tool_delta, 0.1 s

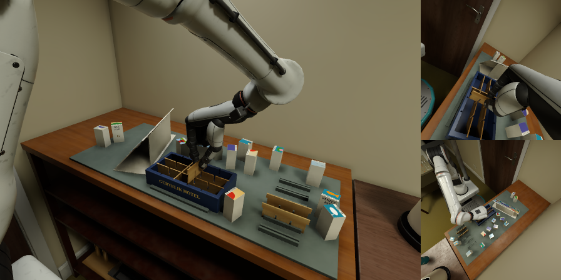R -14 337 526, -13 99 1, -81 -11 58, 0, tips 21 55 176, 23 74 178, 9 64 89, -15 61 80, -31 59 72. Base. Camera 436, 2 46 89, 100 -5 0

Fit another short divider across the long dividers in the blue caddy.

R499500505500500500500t502513495i503487494m500500500r500500500l501499501 B500500500
